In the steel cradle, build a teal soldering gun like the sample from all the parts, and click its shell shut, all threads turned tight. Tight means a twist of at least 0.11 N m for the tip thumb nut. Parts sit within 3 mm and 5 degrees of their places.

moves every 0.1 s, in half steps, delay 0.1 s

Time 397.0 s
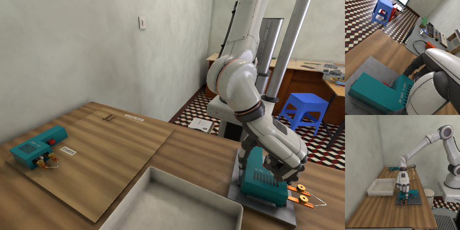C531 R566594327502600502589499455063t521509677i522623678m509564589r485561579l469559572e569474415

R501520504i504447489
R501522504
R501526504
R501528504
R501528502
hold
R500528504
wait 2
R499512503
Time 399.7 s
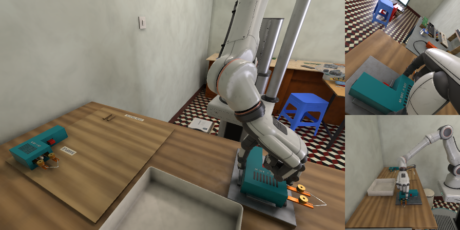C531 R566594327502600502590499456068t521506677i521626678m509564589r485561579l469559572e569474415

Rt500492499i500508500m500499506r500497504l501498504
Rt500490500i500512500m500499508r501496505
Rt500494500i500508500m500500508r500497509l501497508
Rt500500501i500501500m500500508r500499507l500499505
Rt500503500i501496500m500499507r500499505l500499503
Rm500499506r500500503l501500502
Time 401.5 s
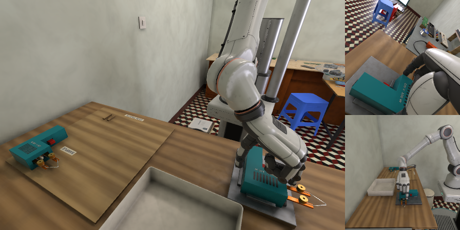C531 R566593327502600502590499456077t521500676i521633678m509562605r486557593l469556584e569474415

R488448496
R474436488
R463428482
R458426479
R459430481
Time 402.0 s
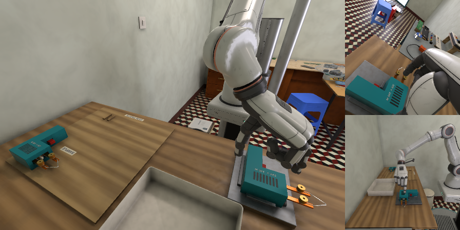C531 R561578324502600502590499456077t521500676i522633678m509562605r486557594l470555584e569473418

R466442483
R472452487
R480466493
R488476496
R495490498
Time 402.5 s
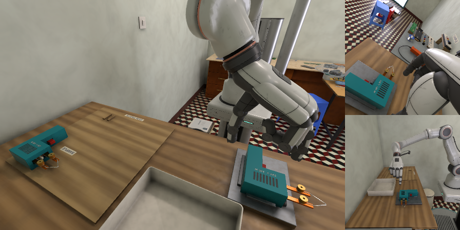C531 R552562319502600502590499456077t521500676i522633678m509562605r486557594l470555584e567474416

R498496501
hold
hold
hold
hold
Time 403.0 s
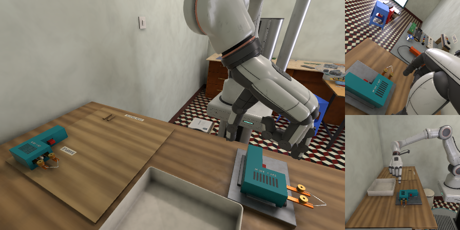C531 R551562319502600502590499456077t521500676i522633678m509562605r486557594l470555584e566474416

hold
hold
hold
hold
hold
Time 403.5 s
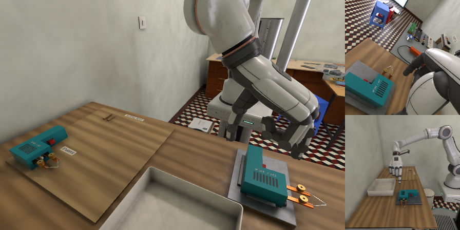C531 R551562319502600502590499456077t521500676i522633678m509562605r486557594l470555584e566474416

done
